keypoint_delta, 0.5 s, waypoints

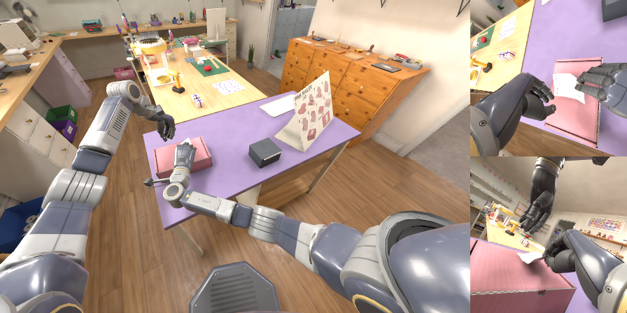R -223 511 474, -12 59 80, 8 -79 60, 0, tips 13 48 122, 21 52 124, 3 51 124, -12 46 119, -27 52 109. L -293 463 509, -10 97 -21, -44 -23 -87, 10, tips 15 -34 125, 21 -59 125, 4 -59 125, -12 -60 122, -28 -62 109. Base. Head -10 49. Camera 1428, 0 76 65, 100 0 0

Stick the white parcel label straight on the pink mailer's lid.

R500500500500500500499500500t506529482i498481491m501493496r500500500l500500500 L536538514499499496503501504t500500499i500500500m500500500l500500500 E501500
